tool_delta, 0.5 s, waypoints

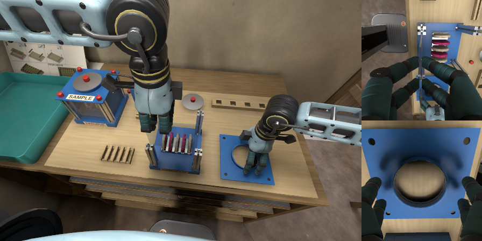R 236 525 241, 0 100 -1, -11 -1 -99, 112, tips 19 -64 131, 19 64 131, -19 64 131, -19 -64 131. L -46 308 214, 1 100 0, 12 0 99, 0, tips 19 4 131, 19 -8 131, -19 -8 130, -19 5 130. Base. Head 7 54. Camera 1457, 0 81 59, 100 0 0

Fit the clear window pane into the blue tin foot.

R500500500i500501500m500500500r500500500 L500500575503500501500t500481489i500531481m500529481r500475483 B500500500
